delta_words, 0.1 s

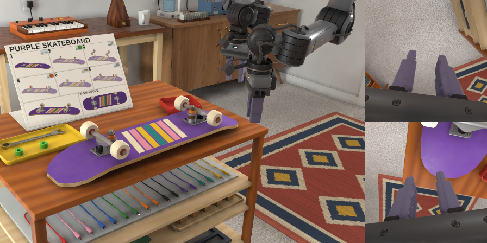R 198 466 1449, 0 100 0, -89 0 46, 32. L 214 466 1119, 0 100 0, -5 0 100, 32. Base. Camera 1411, 2 40 91, 100 -4 0

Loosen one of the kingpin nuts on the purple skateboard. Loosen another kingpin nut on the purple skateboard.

R left 1 tipaway 0 L left 1 up 1 tipaway 0 B520527443
